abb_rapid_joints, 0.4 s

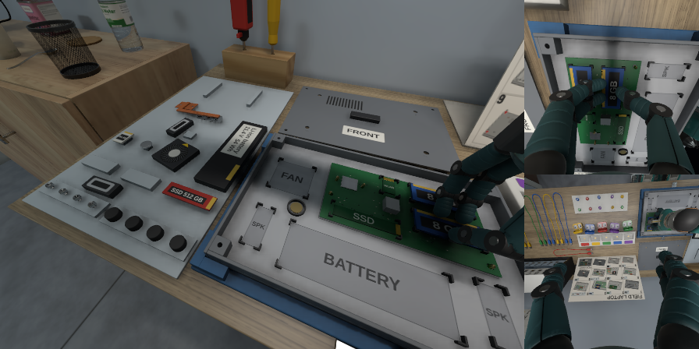R joints 150 92 -101 89 -61 115 119, 396 -387 484, 0 0 -100, 0 100 0, 126, tips 0 -75 146, 12 74 147, -12 74 147. L joints 102 9 -91 84 -95 72 -84, 357 -141 36, 1 -1 -100, -100 1 -1, 13, tips 0 14 145, 12 -15 146, -12 -15 146. Torso joints 453. Base. Head 22 49. Camera 177 30 236, 61 24 -75, 37 -93 0
T_ROB_R: MoveAbsJ [149.7,92.2,-101.2,89.2,-60.9,115.0,119.3], vmax, fine, tool0;
T_ROB_R: g_MoveTo 126.1;
T_ROB_R: Set_thumb [0.0,-74.9,145.6];
T_ROB_R: Set_index [11.5,73.6,146.7];
T_ROB_R: Set_middle [-11.5,73.6,146.7];
T_ROB_L: MoveAbsJ [101.8,8.9,-91.3,83.7,-95.2,71.9,-83.6], vmax, fine, tool0;
T_ROB_L: g_MoveTo 12.6;
T_ROB_L: Set_thumb [0.0,14.3,145.0];
T_ROB_L: Set_index [11.5,-15.4,146.3];
T_ROB_L: Set_middle [-11.5,-15.4,146.1];
Set_torso [453.5];
Set_base [0.0,0.0,0.0];
Set_head [21.7,48.8];

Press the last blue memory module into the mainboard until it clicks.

T_ROB_R: MoveAbsJ [150.1,92.3,-101.0,89.3,-60.9,115.3,119.5], vmax, fine, tool0;
T_ROB_L: MoveAbsJ [102.2,9.1,-91.2,84.3,-95.0,72.2,-83.2], vmax, fine, tool0;
T_ROB_L: g_MoveTo 12.9;
T_ROB_L: Set_thumb [0.0,18.0,145.3];
T_ROB_L: Set_index [11.5,-17.6,146.6];
T_ROB_L: Set_middle [-11.5,-17.6,146.4];
Set_base [0.1,0.0,0.0];
